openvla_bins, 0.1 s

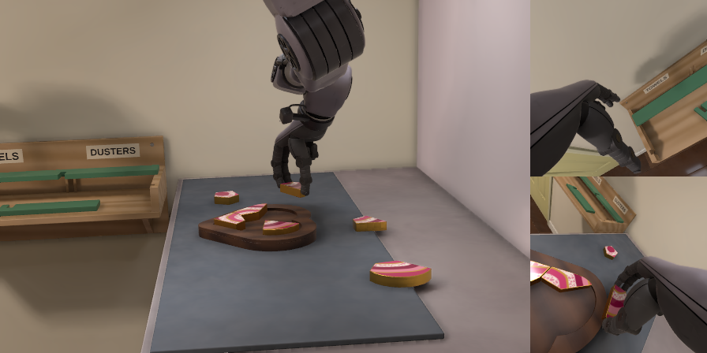R 54 14 1375, 5 97 23, -48 -18 86, 59, tips 15 8 124, 24 82 125, 5 82 125, -12 42 57, -28 40 52. L -769 -183 1502, 4 97 23, 6 23 -97, 96, tips 15 12 123, 26 -105 124, 5 -106 125, -16 -106 122, -40 -102 103. Camera 404, -4 -97 -23

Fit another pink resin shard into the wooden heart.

124 132 111 127 107 123 117 128 128 128 128 128 128 128 128 128 128 128 128 128 128 128 128 128 128 128 128 128 255 128 128 128 128 128 128 128 128 128 128 128 128 128 128 128
